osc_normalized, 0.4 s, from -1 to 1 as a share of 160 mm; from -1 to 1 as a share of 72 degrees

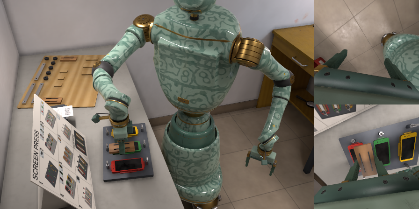R 576 -62 895, -1 -1 -100, -80 -60 1, 43. L 83 406 527, 1 0 -100, 0 -100 0, 110. Base. Camera 1240 459 1744, -69 -38 -61, -48 87 0

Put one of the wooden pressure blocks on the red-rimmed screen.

[0.072, 0.162, -0.297, 0.000, 0.000, 0.000, 0.29, 0.000, 0.000, 0.000, 0.000, 0.000, 0.000, -1.00, 0.000, 0.000, 0.000]
